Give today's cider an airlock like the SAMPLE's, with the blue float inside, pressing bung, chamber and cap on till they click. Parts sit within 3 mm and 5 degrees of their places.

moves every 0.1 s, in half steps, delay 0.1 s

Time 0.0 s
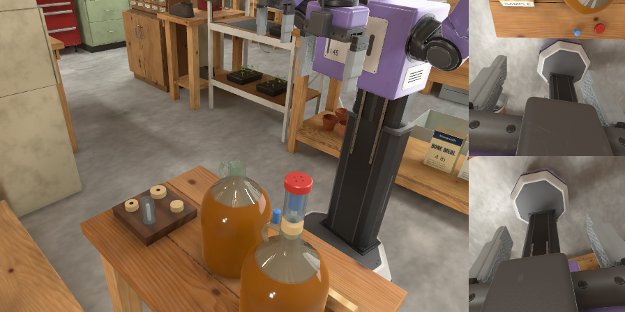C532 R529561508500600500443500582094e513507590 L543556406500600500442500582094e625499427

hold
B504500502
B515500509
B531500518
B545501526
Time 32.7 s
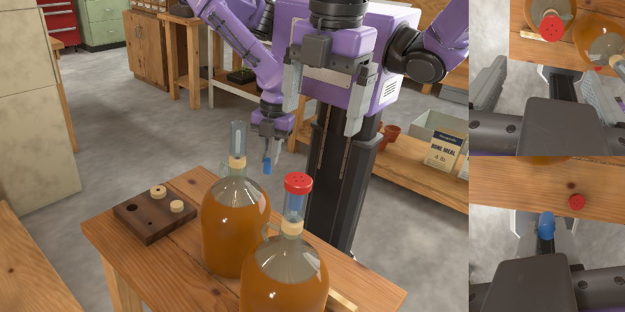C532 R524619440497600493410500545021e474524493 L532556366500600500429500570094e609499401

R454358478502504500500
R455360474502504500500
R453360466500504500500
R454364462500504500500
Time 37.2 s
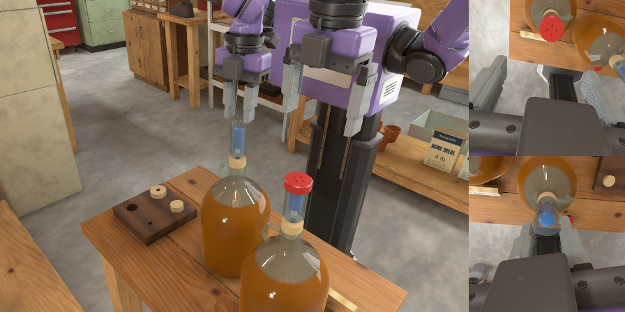C532 R505576410497600494413500550047e482513493 L532556366500600500429500570094e609499401

R513508573
R517540590502502500500
R518570603
R521590606503504497500
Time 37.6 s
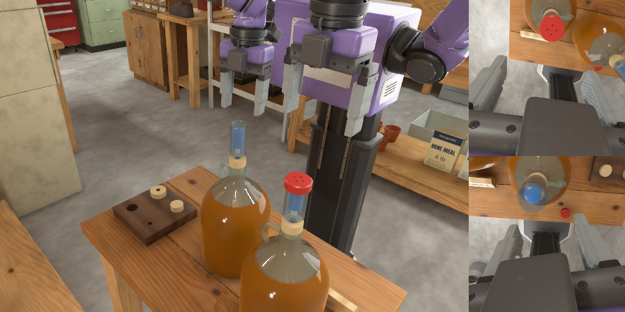C532 R507578421496600494413500550066e479510500 L533556366500600500429500570094e609499401

R520604604
R521612598503504497500
R519618590503504497500e468528522
R517624582503504497500
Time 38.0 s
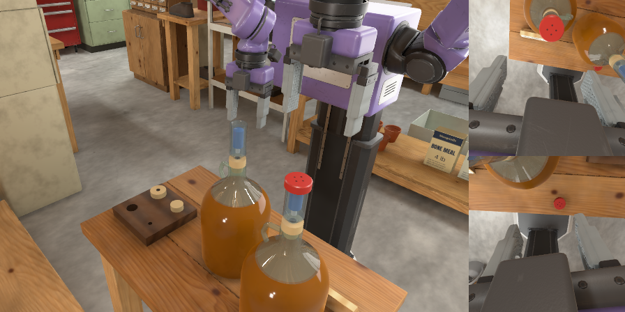C532 R510594437497600495414500552066e471513508 L532556366500600500429500570094e609499401

R516630574503504497500
R514634567503504497500
R511638557503504497500
R510640549504504499500
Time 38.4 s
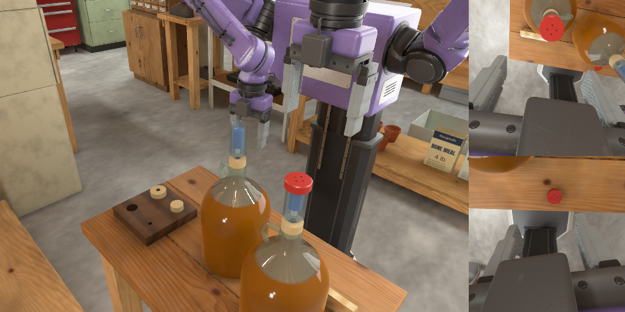C532 R512615449498600497416500554066e467519508 L533556366500600500429500570094e609499401

R509642539504504499500
R508644533
R506642525501504498500
R505638519
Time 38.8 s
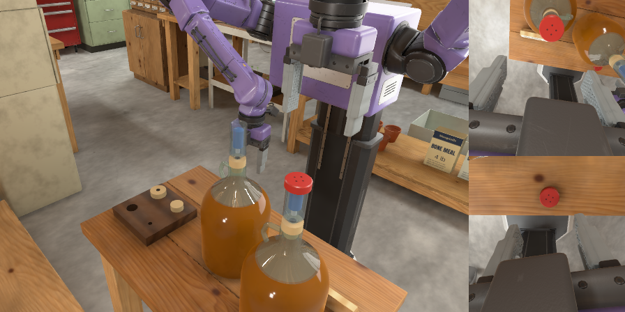C532 R514638455499600500417499556066e465530501 L532556366500600500429500570094e609499401

R503622514
R502602508
R501574504500500500500
R500550502
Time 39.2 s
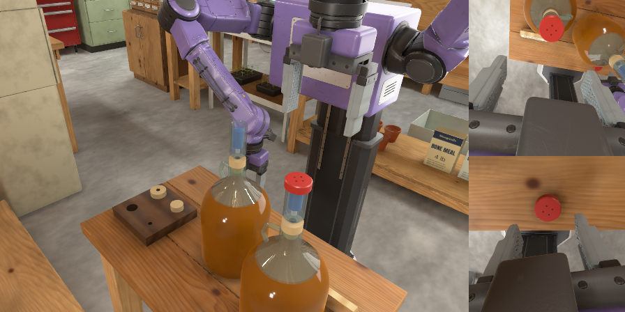C532 R514657457500600500418500557066e466543494 L532556366500600500429500570094e609499401

R500528500
hold
R500504500
hold
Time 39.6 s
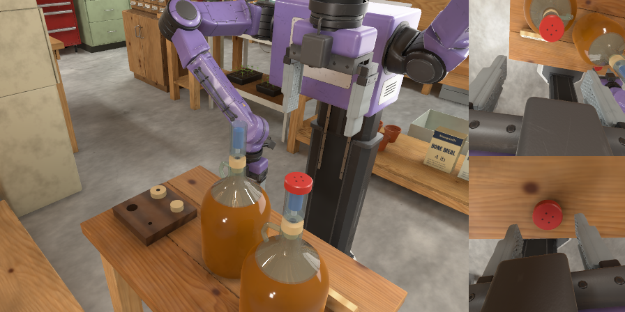C532 R514662457500600500418500557066e466548492 L532556366500600500429500570094e609499401

hold
R500514502
R500528502
R500544502
R500548502
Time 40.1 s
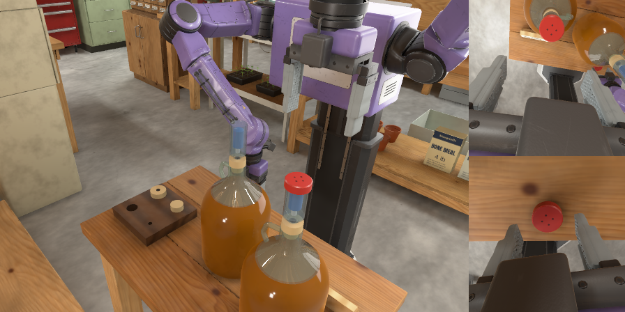C532 R514665457500600500418500557066e467549492 L533556366500600500429500570094e609499401

R500542502
R500530500500500500492
R500518500
hold
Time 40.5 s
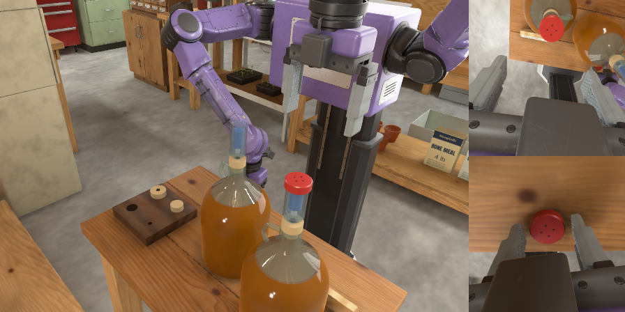C532 R514671457500600500418500557058e468554490 L532556366500600500429500570094e609499401

R500504500
hold
R500500500500500500460
R500500500500500500460
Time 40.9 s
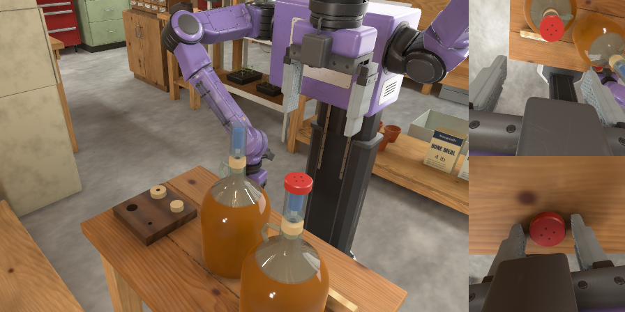C532 R514672457500600500418500557044e468555490 L532556366500600500429500570094e609499401

R500500500500500500490
R500500500500500500490
R500500500500500500490
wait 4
R500480500
R500456500
R499422494
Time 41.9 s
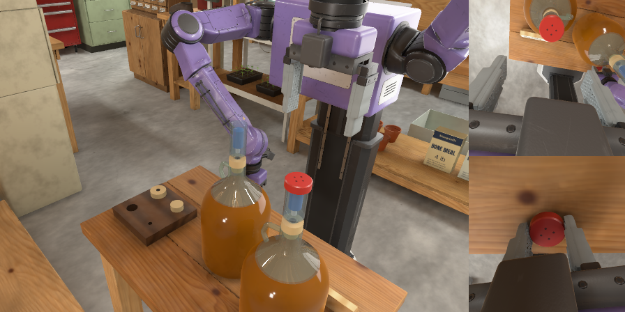C532 R514671457500600500418500557042e468555490 L532556366500600500429500570094e609499401

R498394490
R496372482
R496360476e493410539
R495356470e496414542
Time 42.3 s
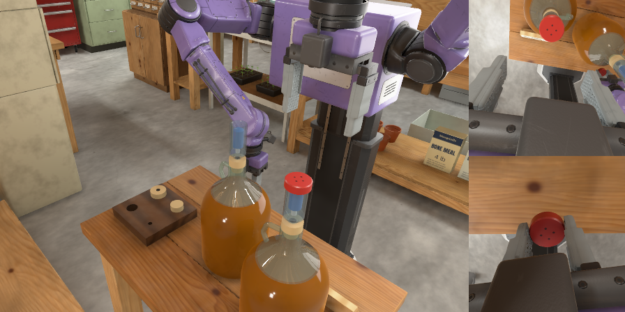C532 R514654455500600500418500557042e466543493 L532556366500600500429500570094e609499401

R494354466e496420546
R493354463
R493354461
R492356457
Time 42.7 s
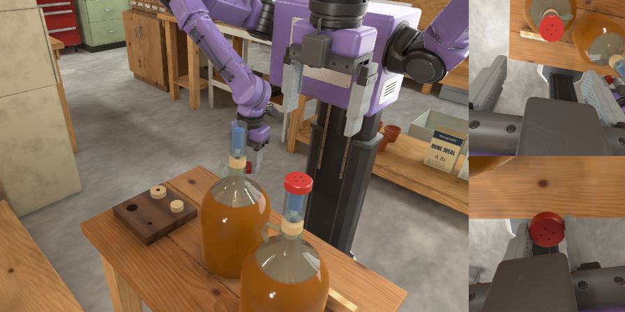C532 R512631450500600500418500557042e466530500 L532556366500600500429500570094e609499401

R491358453
R491358447
R491360445
R490362439
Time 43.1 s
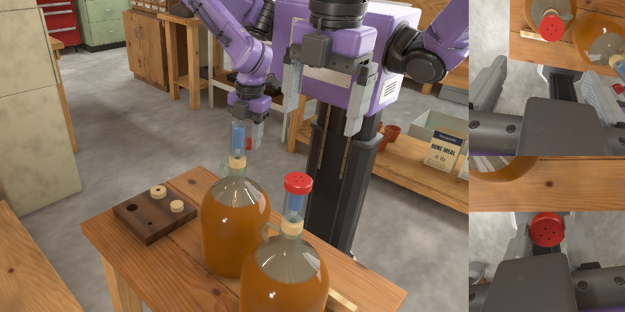C532 R511608442500600500418500557042e468520505 L532556366500600500429500570094e609499401

R489364435
R487368427
R486374421
R484386413
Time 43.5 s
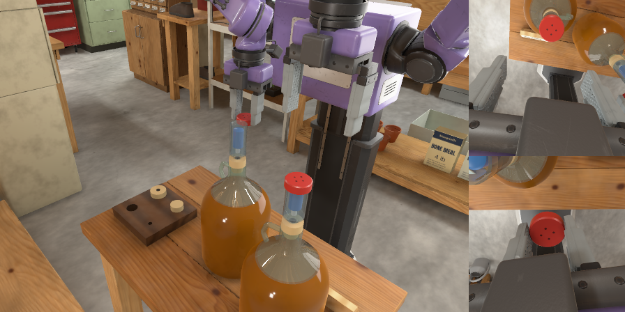C532 R509587432500600500418500557042e472513506 L532556366500600500429500570094e609499401

R482400408
R482426408
R484452415
R488478433
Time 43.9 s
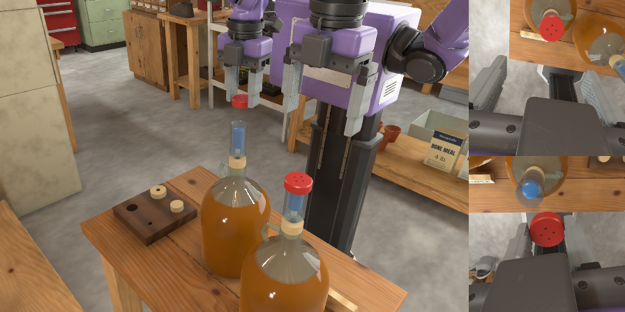C532 R506572418500600501418500557042e480510498 L533556366500600500429500570094e609499401

R491494453
R494502475
hold
hold
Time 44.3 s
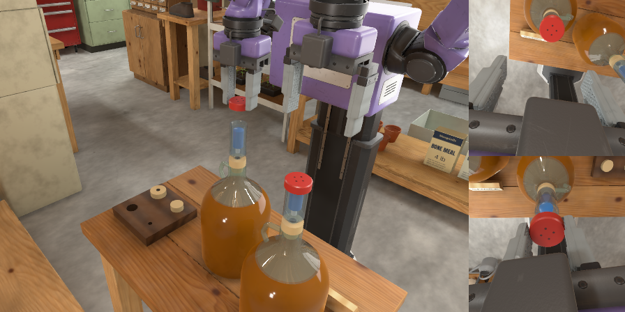C532 R505570410500600500418500557042e485512492 L533556366500600500429500570094e609499401

hold
hold
R500510500
R500522500
R500534500
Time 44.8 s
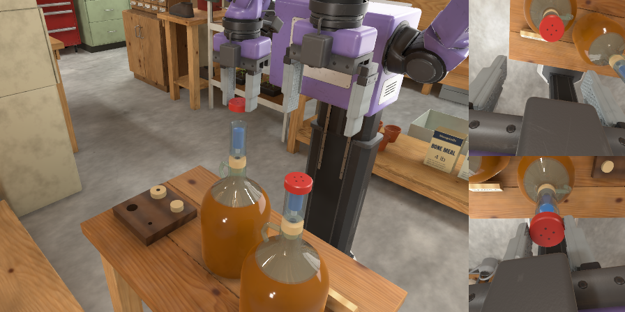C532 R505571410500600500418500557042e485512491 L533556366500600500429500570094e609499401

R500536500
R500532500
R500524500
R500518500
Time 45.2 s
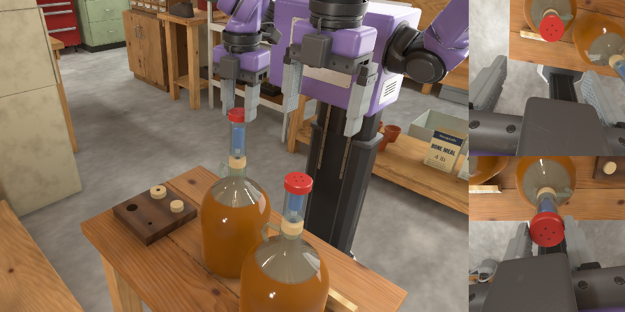C532 R505576410500600500418500557042e483514491 L532556366500600500429500570094e609499401

R500514500
R500512500
R500512500e502498500
R500510500
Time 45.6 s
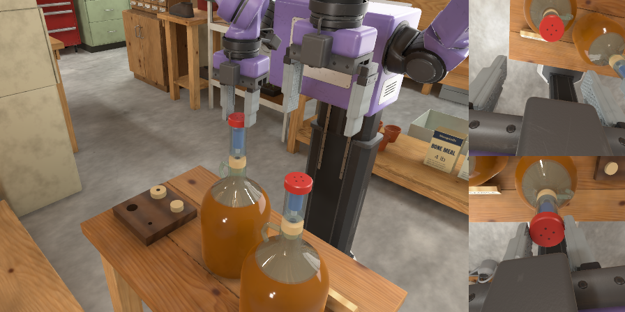C532 R505579410500600500418500557042e483515490 L532556366500600500429500570094e609499401

R500508502
hold
R500504500
hold
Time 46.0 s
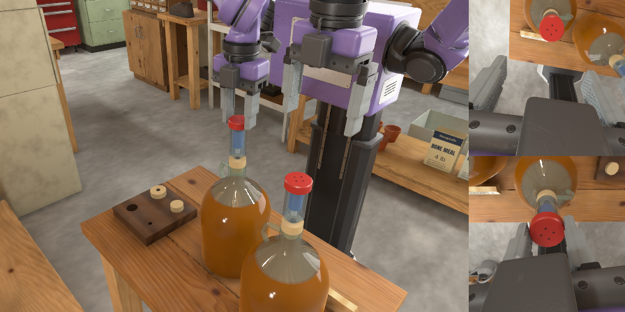C532 R505580410500600500418500557042e483515490 L533556366500600500429500570094e609499401

hold
hold
R500506500
R500514500
R500522500
